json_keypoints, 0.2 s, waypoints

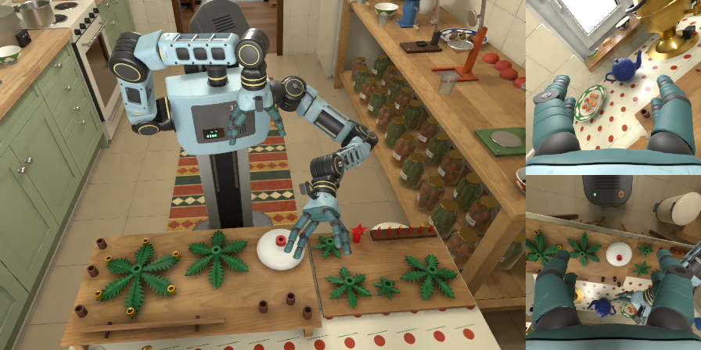R 344 50 406, 0 0 -100, 0 100 0, 112, tips 19 -66 131, 19 66 131, -19 66 131, -19 -66 131. L 643 111 279, 86 -44 -25, -50 -67 -55, 112, tips 19 66 131, 19 -66 131, -19 -66 131, -19 66 131. Base. Camera 1089 -117 948, -72 18 -67, 26 97 -2
{"right": {"points": [344.1, 50.2, 526.4, 344.1, -16.0, 406.5, 343.9, 115.7, 406.2], "thumb": [18.6, -65.9, 131.2], "index": [18.6, 65.7, 131.2], "middle": [-18.6, 65.7, 131.2], "ring": [-18.6, -65.7, 131.2]}, "left": {"points": [539.7, 163.6, 309.5, 610.0, 67.0, 242.7, 676.2, 154.8, 315.3], "thumb": [18.6, 66.1, 131.1], "index": [18.6, -66.0, 131.1], "middle": [-18.6, -66.0, 131.1], "ring": [-18.6, 66.1, 131.0]}, "base": [0.0, 0.0, 0.000]}

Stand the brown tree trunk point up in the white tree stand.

{"right": {"points": [343.7, 50.0, 525.9, 343.7, -15.9, 405.9, 343.5, 115.8, 405.8]}, "left": {"points": [530.9, 134.3, 287.8, 565.5, 21.4, 218.6, 651.9, 120.6, 225.2], "middle": [-18.6, -66.1, 131.0]}, "base": [-0.2, -0.1, 0.000]}
